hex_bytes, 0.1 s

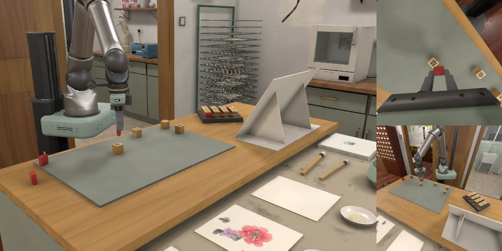R -235 359 1119, 0 100 4, -12 -4 99, 27. Base. Camera 468, 0 30 95, 100 -1 0

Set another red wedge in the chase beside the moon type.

7148ED80D7E67FA8EFFFA800800800
